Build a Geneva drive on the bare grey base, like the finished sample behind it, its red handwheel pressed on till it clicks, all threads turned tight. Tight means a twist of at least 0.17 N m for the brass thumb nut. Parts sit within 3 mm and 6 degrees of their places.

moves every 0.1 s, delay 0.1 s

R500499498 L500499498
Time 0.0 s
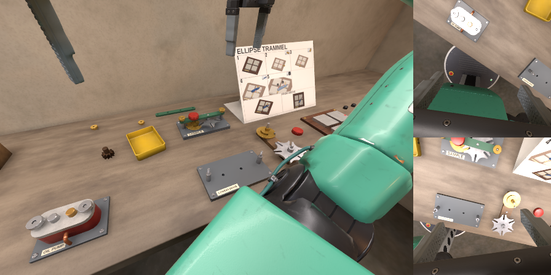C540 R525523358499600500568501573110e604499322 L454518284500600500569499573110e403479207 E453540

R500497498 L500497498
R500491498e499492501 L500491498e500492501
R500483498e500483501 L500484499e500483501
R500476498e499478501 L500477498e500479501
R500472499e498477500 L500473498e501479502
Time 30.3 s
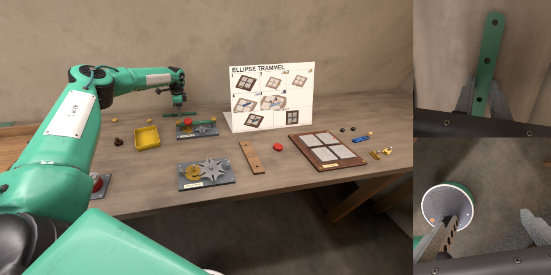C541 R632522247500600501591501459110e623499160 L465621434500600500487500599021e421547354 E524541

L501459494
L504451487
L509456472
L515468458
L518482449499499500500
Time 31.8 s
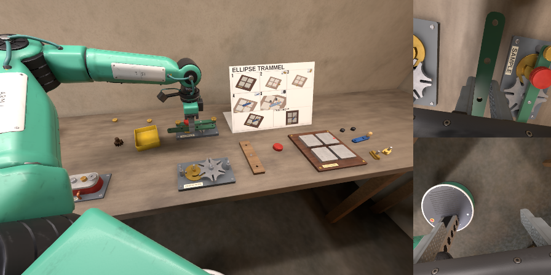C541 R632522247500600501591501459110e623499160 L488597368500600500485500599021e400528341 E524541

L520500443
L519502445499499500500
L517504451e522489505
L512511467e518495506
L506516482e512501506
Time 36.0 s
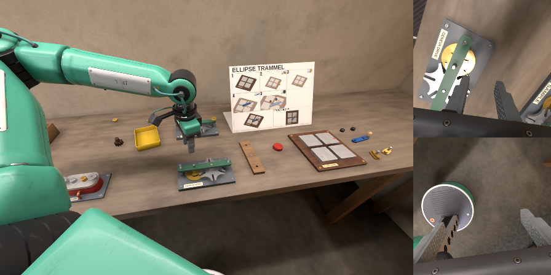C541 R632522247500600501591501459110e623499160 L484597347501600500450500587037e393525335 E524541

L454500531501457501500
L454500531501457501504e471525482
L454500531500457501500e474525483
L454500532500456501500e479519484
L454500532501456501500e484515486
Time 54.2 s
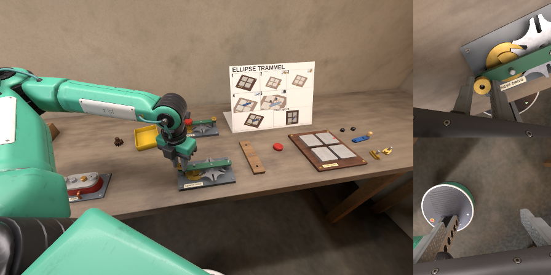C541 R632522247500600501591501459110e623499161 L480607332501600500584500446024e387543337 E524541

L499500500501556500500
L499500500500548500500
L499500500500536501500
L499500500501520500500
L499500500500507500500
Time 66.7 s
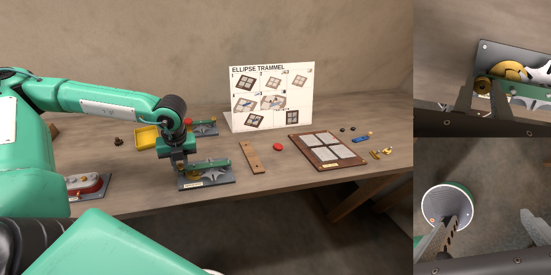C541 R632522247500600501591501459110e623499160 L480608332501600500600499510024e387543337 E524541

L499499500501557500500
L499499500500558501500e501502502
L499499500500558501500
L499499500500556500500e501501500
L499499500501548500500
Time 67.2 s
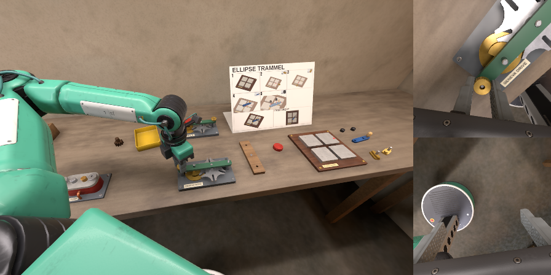C541 R632522247500600501591501459110e623499160 L480608332501600500554500416024e387545337 E524541

L500499500501537500500
L500499500500521500500
hold
hold
hold
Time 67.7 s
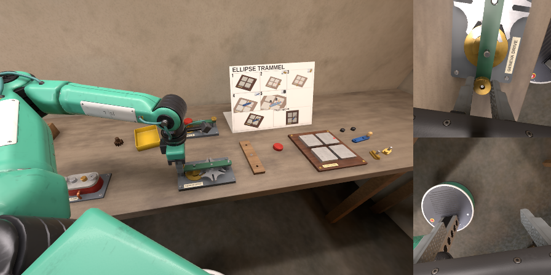C541 R632522247500600501591501459110e623499161 L480608332501600500511500401024e387546338 E524541

L500499500500498500510
L500499500500495500507
L500499499500484500500e501496500
L499499499500470500500
L499499499500456500500
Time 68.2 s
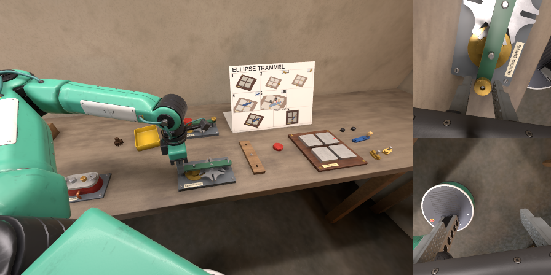C541 R632522247500600501591501459110e623499160 L480607332501600500529500404031e387545337 E524541

L499500499501447500500e500496500
L499500499501444500500
L500499499500443500500
L500499499500443499500e501498500
L499499499500442499500
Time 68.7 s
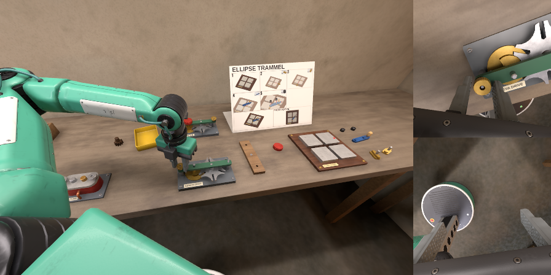C541 R632522247500600501591501459110e623499160 L480607332500600501597500474031e387544337 E524541

L499499499500442500500e501496500
L499500499500443500500
L500499500500443499500e501497499
L500499499500443499500
L499499499501442500500e501496500
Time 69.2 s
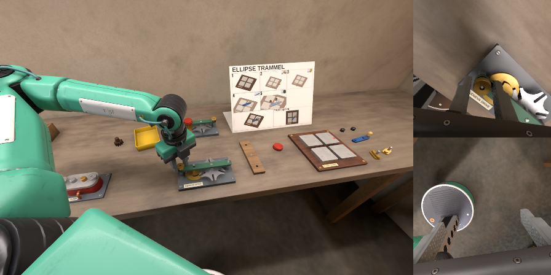C541 R632522247500600501591501459110e623499160 L480607332501600500566499575031e387542337 E524541

L499500499500442500500
L500499500500443500500e501496500
L499499500500445500500
L499499499501452500500
L499500499501463500469e501496500
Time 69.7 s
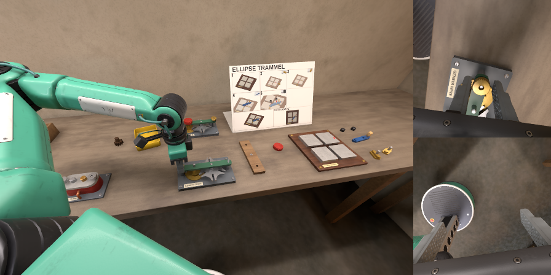C541 R632522247500600501591501459110e623499160 L479607332500600500466500594031e387540337 E524541

L500500499500481500500
L500499499500498500500
L500499500500514500500
L500499500500528500500
L500499500500541500500
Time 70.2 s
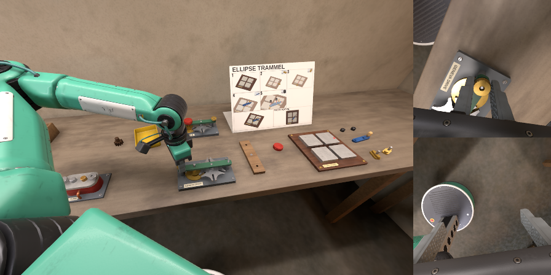C541 R632522247500600501591501459110e623499161 L480607332500600500457500590023e388540337 E524541

L500499500500550500500e499502501
L500499500500554499500
L500499499500554500500e498500500
L500499499500554500500
L500499499500554500500
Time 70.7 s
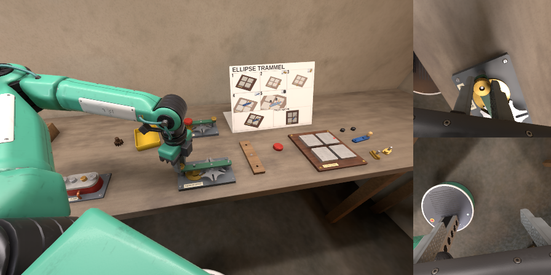C541 R632522247500600501591501459110e623499160 L480607332500600501550499587023e387541337 E524541

L500499499500554500500e500503501
L499499499500553500500
L499499499500553500500e500502500
L499499499500553500500
L499499499500546501500
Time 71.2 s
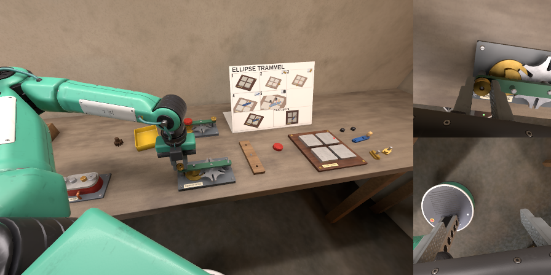C541 R632522247500600501591501459110e623499160 L480608332501600501600499503023e387543337 E524541

L499499499500536501500e500499501
L499499499500530500500
L499499499500528500500
L498499499500525501500
L498499499500523501500
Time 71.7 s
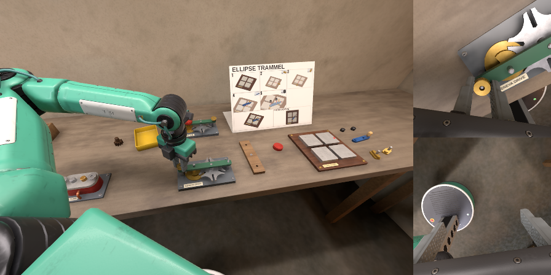C541 R632522247500600501591501459110e623499160 L480607332501600501582500442023e387544337 E524541

L499499499500520500500
L499499500500518500500e500497500
L499499500500516500500
L499499500500514500500
hold
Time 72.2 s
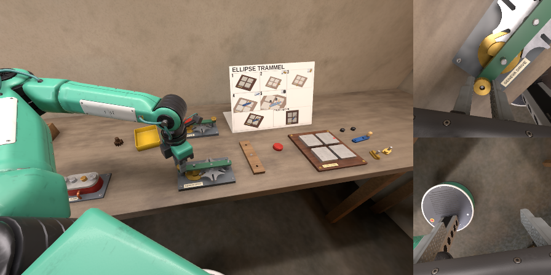C541 R632522247500600501591501459110e623499161 L480608332501600500558500419024e387544337 E524541

L499499499501503500500
hold
hold
L499499500500508500500
L499499500500514501500
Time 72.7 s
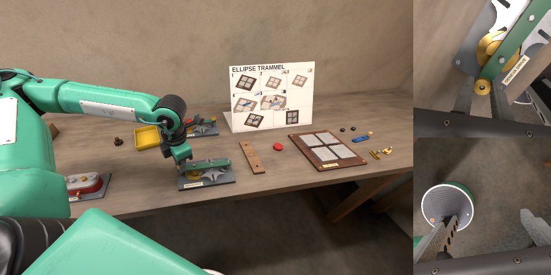C541 R632522247500600501591501459110e623499160 L480608332501600501553500415024e387544337 E524541

L499499500500513501500
L499499500500509500500
L499499499500505500500
hold
hold
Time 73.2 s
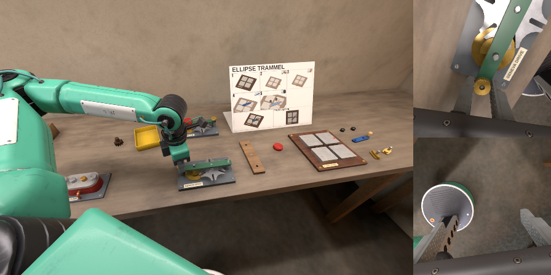C541 R632522247500600501591501459110e623499160 L480608332500600500537500407023e387545338 E524541

L499499499501499500510
L499499499501495500508
L499499499500484500500
L499500500500472500500e500497500
L499500500500459500500
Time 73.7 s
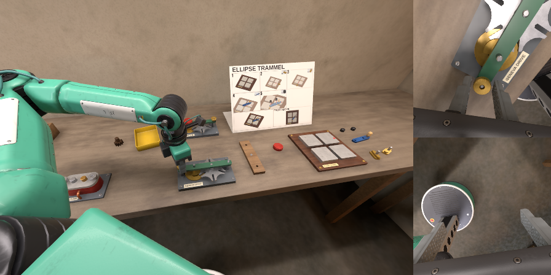C541 R632522247500600501591501459110e623499160 L480607332500600501552500415031e387545338 E524541

L500499499500450500500
L500499499500447499500e499497499
L499499499501445499500
L499499499500446500500
L500500499500447500500e501497501
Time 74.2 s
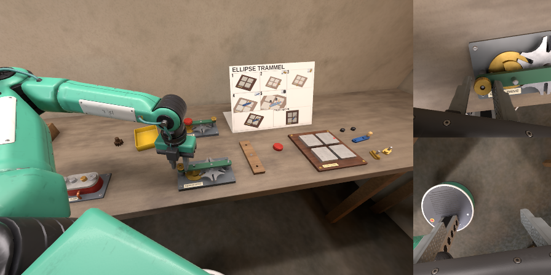C541 R632522247500600501591501459110e623499160 L479607332501600501600500494031e387543337 E524541

L500500500500455500500
L500499500500465500469
L499499499500482500500
L499499499500498499500
L499499499500511499500
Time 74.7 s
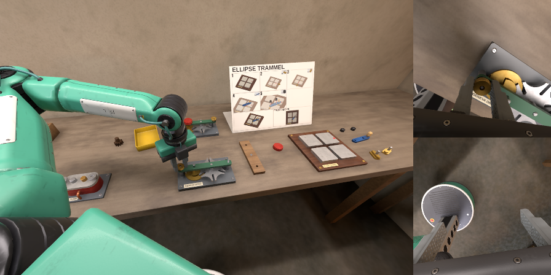C541 R632522247500600501591501459110e623499160 L480608332500600500585500553024e387543337 E524541

L499499499501520500500e501498500
L499499499501522500500
L499499499500519500500
L499499499500516500500
L499499499500513500500
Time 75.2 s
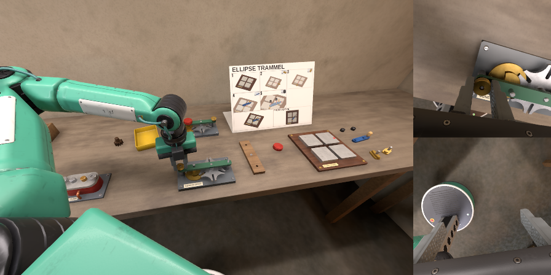C541 R632522247500600501591501459110e623499160 L480607332501600501597499524024e387543337 E524541

hold
L499499499500503501500
hold
L499500499500501500500
hold
L499500499500502500500
L499500499500508500500
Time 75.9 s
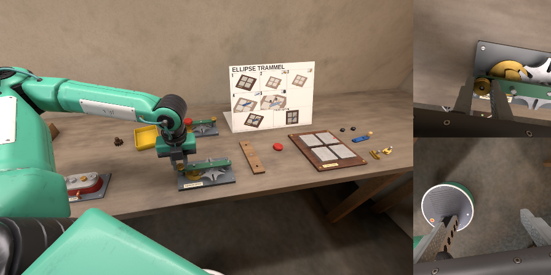C541 R632522247500600501591501459110e623499160 L480607332500600501599499515024e387543337 E524541

L499500499500513500500
L499500499500509500500
hold
hold
L499499499500508500500e501497500
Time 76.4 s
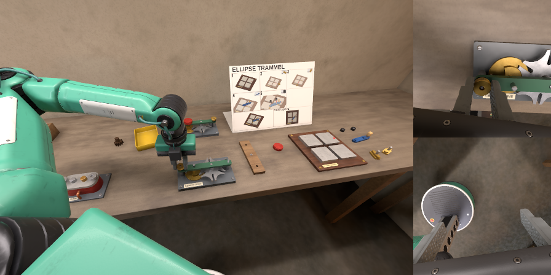C541 R632522247500600501591501459110e623499160 L480607332501600501600499503024e387543337 E524541

L499499499500514500500
L499499499500510500500
hold
hold
L499499499500508500500
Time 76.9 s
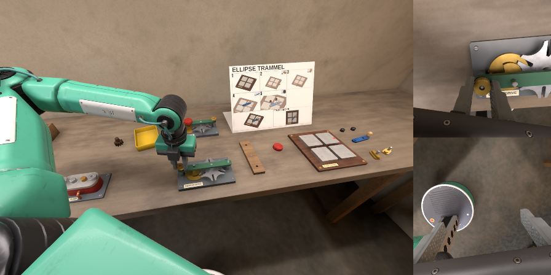C541 R632522247500600501591501459110e623499160 L480608332501600501600499490024e387543337 E524541

L499499499500516500500
L499500499500517500500
L499500499500515500500
L499500499500513500500
L499500500500510500500
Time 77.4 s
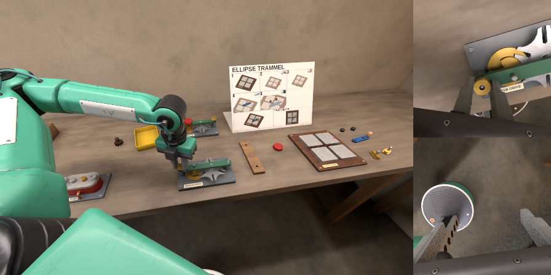C541 R632522247500600501591501459110e623499160 L480608332501600501595499468024e387544337 E524541

hold
hold
L499499499500501501510
hold
hold
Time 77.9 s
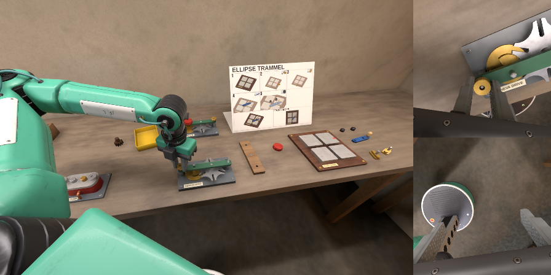C541 R632522247500600501591501459110e623499160 L480608332501600500592500461024e387544338 E524541

hold
hold
hold
L499488501e498494498
L496477505500498499500e495490493
L487475519500492500500
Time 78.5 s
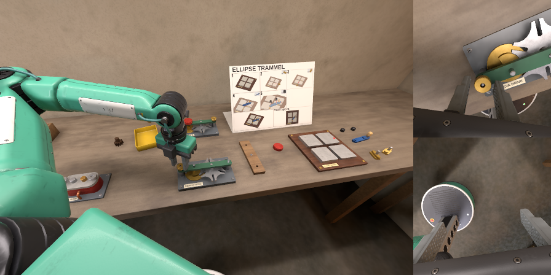C541 R632522247500600501591501459110e623499160 L479604332500600501592500460034e387543337 E524541

L478480534500485500503
L472489544500478500500
L469497549500472501503
L469500549500470501500
L469500550501469501500e489505491
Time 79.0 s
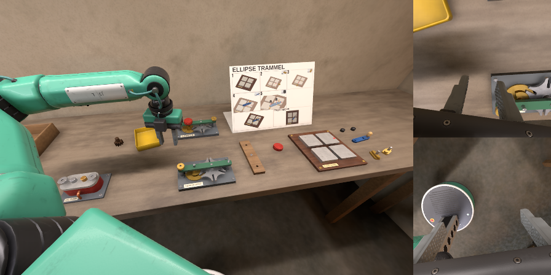C541 R632522247500600501591501459110e623499160 L466597354500600500600500498040e378545329 E524541

L468500549501470501500e494502494
L469500549501470501505e498501498
L469500550501469501500e501500501
L469500551501469501500
L469500550501470500500
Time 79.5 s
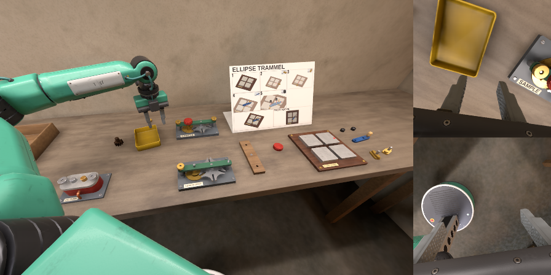C541 R632522247500600501591501459110e623499160 L449597382500600499584501554045e374547327 E524541

L469500549501470500504
L470501549501470501500
L471503549501472501500
L473512544501479501500e517497515
L478522537501486501500
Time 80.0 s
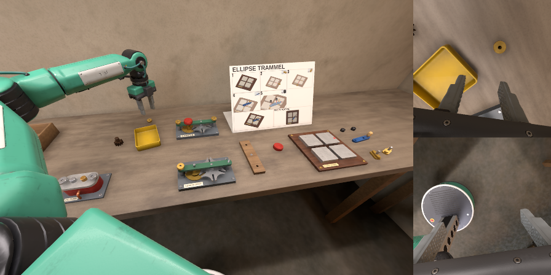C541 R632522247500600501591501459110e623499160 L432599409500600499544501590049e379547332 E524541

L487525522501493501500
L495523508
L500513501502500500500
L500504499
hold
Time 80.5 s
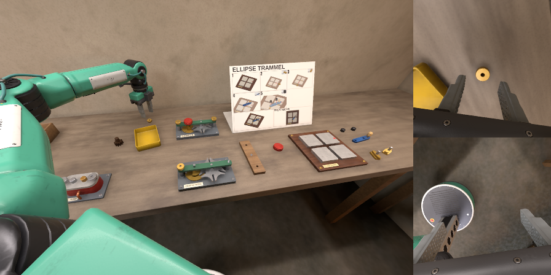C541 R632522247500600501591500459110e623499160 L427610417500600500536500593049e384549335 E524541

hold
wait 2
L501499499
L501498499
hold
hold
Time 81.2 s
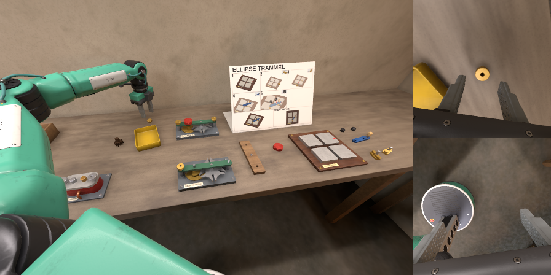C541 R632522247500600501591500459110e623499160 L428609418500600500536500593049e384549335 E524541

hold
L500505499500500500497
L500511499500500500492
L500517499
L500520499500500500497
L500518499
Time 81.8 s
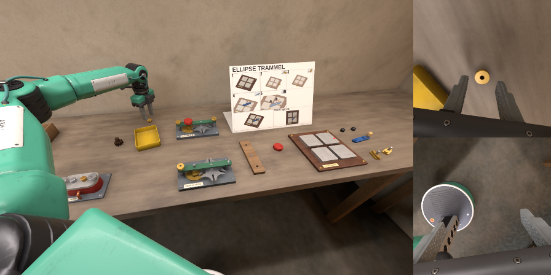C541 R632522247500600501591501459110e623499160 L428614418500600500536500593041e384550336 E524541

L500512499
L500505499
L500501499
hold
L500499499500500500476
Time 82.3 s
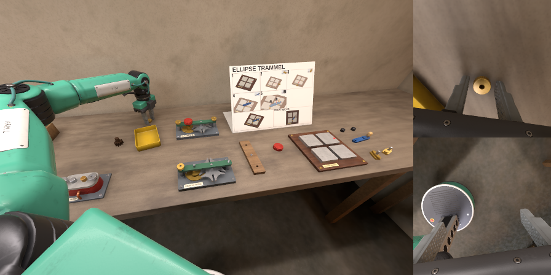C541 R632522247500600501591500459110e623499160 L428620418500600500536500593038e384552336 E524541

hold
hold
hold
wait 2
L500486499
L501472499
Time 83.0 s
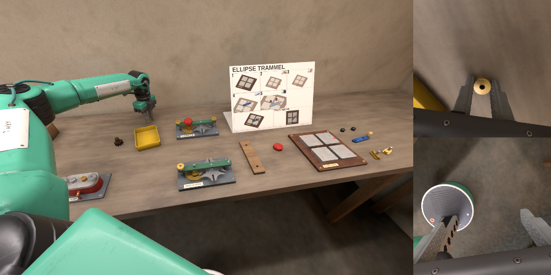C541 R632522247500600501591501459110e623499160 L428620418500600499536501593024e384552336 E524541

L505458495e501485499
L511452490500498500500
L524458480500492500500
L536471469500485500500
L543483463500475501500
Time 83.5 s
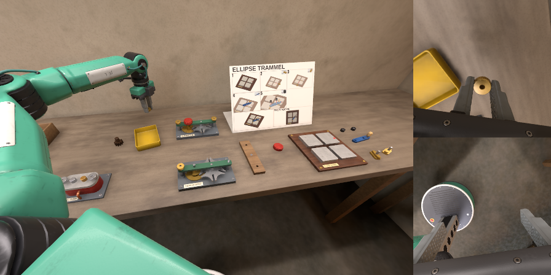C541 R632522247500600501591500459110e623499160 L433600413500600500530500595024e383546335 E524541

L545493461500467500500e503492501
L546498461500463500500e506491503
L546499461500462500500e509491505
L546499461500462500500
L546499460500462500500
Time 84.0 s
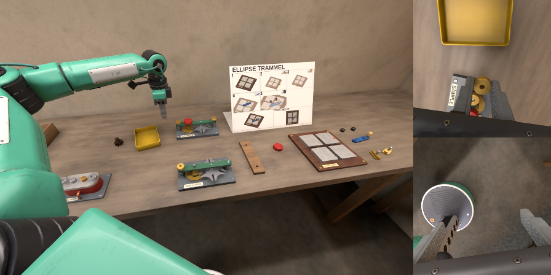C541 R632522247500600501591500459110e623499160 L458596392499600500471500596024e385541335 E524541

L546500460501461500500
L546500461501461499500e521487511
L545499461500462499500e526484512
L545498461500462500500e530484513
L545499461500461500500e535484514
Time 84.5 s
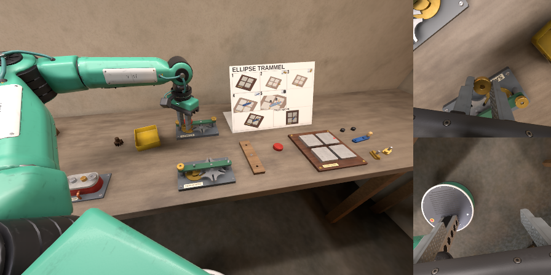C541 R632522247500600501591500459110e623499160 L483596371500600500415500552024e395535340 E524541

L545500461500462500500e538483513
L545499461500461500500e542481511
L544499462501463499500e544482509
L543501463501469499500e546483508
L539504466500476500500
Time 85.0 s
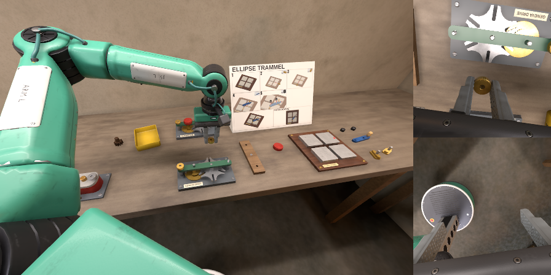C541 R632522247500600501591501459110e623499160 L508596349499600500402499482024e417525347 E524541

L527510477499486500500
L513515488500494499500
L503511496500498499500
hold
hold
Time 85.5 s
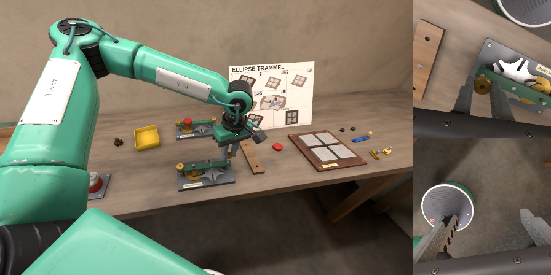C541 R632522247500600501591501459110e623499160 L521602338499600500409499459024e432523349 E524541

L499499499
hold
hold
L498500500
L497500500
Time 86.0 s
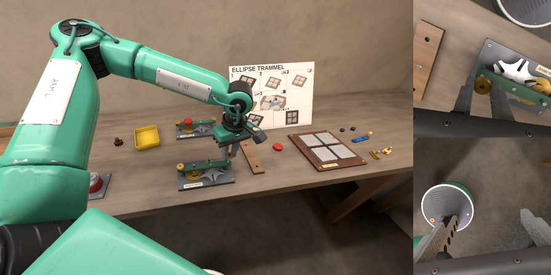C541 R632522247500600501591501459110e623499160 L521602338499600500409499459024e432523349 E524541

hold
hold
hold
L499504499500500499500
L499508499
L499508500501500499500
